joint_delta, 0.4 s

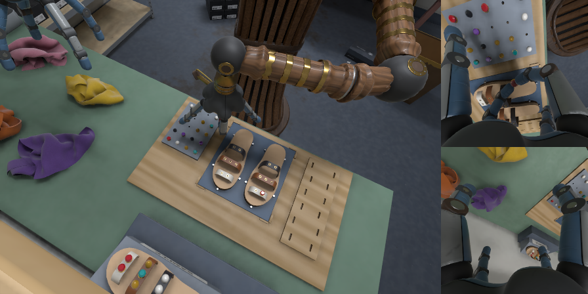R joints 93 92 -68 109 95 -95 -43, 555 -607 350, 28 1 -96, 47 87 14, 195, tips 0 -110 179, 109 0 179, 0 109 179, -109 0 179. L joints 4 81 -86 96 81 -94 102, 557 -186 117, -1 0 -100, -98 -19 1, 11, tips 0 15 162, 131 0 170, 0 -15 163, -131 0 170. Torso joints 265. Camera 945 -174 743, -42 0 -91, -13 99 6

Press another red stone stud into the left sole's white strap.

R500500500500500500499500t500500500m500500500 L553508502434501502418489t500498499i506500496m500503499r494500495
